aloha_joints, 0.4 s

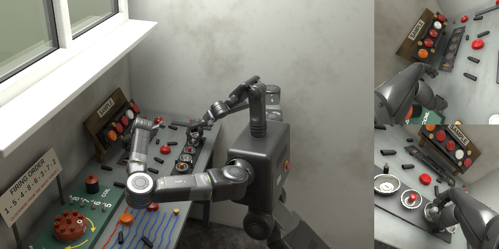R joints 94 76 -91 133 -127 59 -125, 442 -248 52, 7 2 -100, 97 22 8, 7, tips 16 36 123, 25 60 125, 5 56 124, -10 43 56, -22 42 51. L joints 102 44 -78 106 76 -71 33, 538 122 155, 0 0 -100, -87 50 0, 74, tips 15 -2 124, 24 -91 125, 6 -91 125, -10 -40 66, -21 -39 60. Torso joints 191. Base. Camera -294 1261 1132, 39 -77 -51, -88 -47 2
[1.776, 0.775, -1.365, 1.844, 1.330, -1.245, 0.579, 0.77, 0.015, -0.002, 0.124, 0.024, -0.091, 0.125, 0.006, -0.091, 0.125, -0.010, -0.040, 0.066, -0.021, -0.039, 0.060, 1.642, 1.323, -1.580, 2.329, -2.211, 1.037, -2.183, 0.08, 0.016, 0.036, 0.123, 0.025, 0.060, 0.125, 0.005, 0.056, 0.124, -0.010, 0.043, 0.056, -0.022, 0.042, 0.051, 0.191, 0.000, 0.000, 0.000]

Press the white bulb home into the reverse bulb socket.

[1.779, 0.773, -1.364, 1.842, 1.332, -1.247, 0.578, 0.78, 0.015, -0.002, 0.124, 0.024, -0.092, 0.125, 0.006, -0.091, 0.125, -0.010, -0.040, 0.066, -0.021, -0.039, 0.060, 1.618, 1.323, -1.597, 2.326, -2.236, 1.024, -2.175, 0.00, 0.018, 0.062, 0.111, 0.021, 0.044, 0.119, 0.005, 0.043, 0.118, -0.010, 0.044, 0.055, -0.021, 0.041, 0.051, 0.190, 0.000, 0.000, 0.000]
